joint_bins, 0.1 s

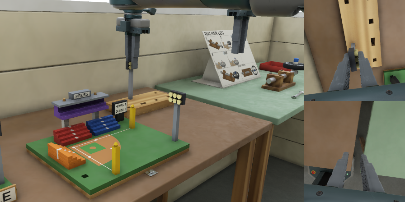R joints 91 56 -78 135 -80 99 85, 430 -255 233, 0 0 -100, -9 -100 0, 28. L joints 88 5 -86 59 -93 92 -41, 728 -15 162, 0 0 -100, -100 9 0, 18. Torso joints 709. Base. Camera -19 803 367, 59 -75 -29, -78 -63 4

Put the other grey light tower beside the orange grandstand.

128 128 128 128 128 128 128 55 133 134 130 137 131 133 138 0 128 128 128 128
